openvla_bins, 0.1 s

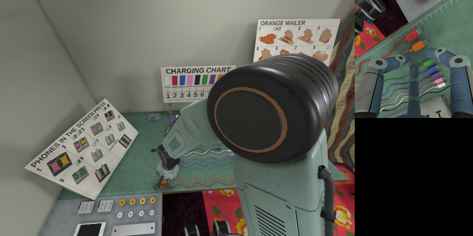R -51 292 621, -11 70 70, -54 -64 55, 27, tips 0 -15 147, 29 16 147, -14 8 147. Base. Camera 695, 0 -71 -71

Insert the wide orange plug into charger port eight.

129 134 131 128 127 127 48 128 128 128 128 128 128 128 128 128 128 128 128
